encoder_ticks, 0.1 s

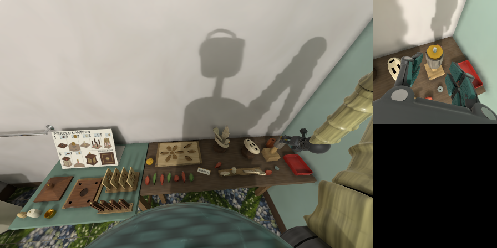R joints 137 35 -37 115 -38 34 -148, 580 -727 264, 62 -27 -74, -56 -81 -17, 64. Torso joints 844. Camera 133 -10 917, 72 -7 -69, -9 -100 0
3606,2441,1625,3354,1615,2437,363,64,844

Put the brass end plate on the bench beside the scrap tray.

3558,2376,1605,3367,1655,2549,335,64,844
